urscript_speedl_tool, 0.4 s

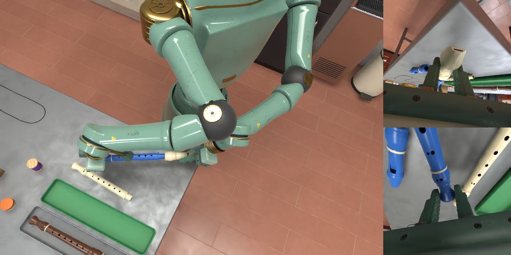R -229 791 271, -25 96 11, 6 13 -99, 25. L 43 792 290, -64 77 -4, 7 0 -100, 23. Camera 852, 8 89 44, 100 -9 0

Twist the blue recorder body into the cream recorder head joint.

speedl(in_tool([0.014, 0.001, -0.003, 0.00, 0.00, 0.00]), a=5) # right
rq_move(255) # right
speedl(in_tool([0.000, 0.000, 0.000, 0.00, 0.00, 0.00]), a=5) # left
rq_move(255) # left
